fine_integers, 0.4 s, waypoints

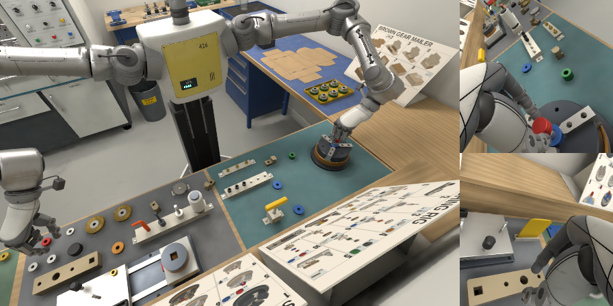R 474 -613 170, 0 1 -100, 71 -70 0, 10, tips 16 33 135, 17 71 136, 7 47 81, -11 43 71. L 562 391 119, 0 0 -100, 5 100 0, 9, tips 16 -34 134, 17 -69 136, 7 -49 68, -11 -46 60. Camera 897 -240 732, -60 27 -75, 47 88 -6
47402,-61338,16977,-28954,-12051,-106,1027,1557,3262,13452,1684,7124,13569,668,4694,8055,-1088,4342,7110,56219,39061,11910,-855,-31382,-28,908,1582,-3380,13388,1678,-6932,13565,741,-4883,6776,-1086,-4623,5976

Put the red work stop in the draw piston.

47375,-61350,16978,-28953,-12050,-113,1061,1566,3263,13456,1664,7157,13569,663,4685,8054,-1090,4341,7119,56203,39231,11554,-854,-31488,-6,0,1686,-3804,13286,1680,-6507,13465,644,-4791,7198,-1085,-4504,6311
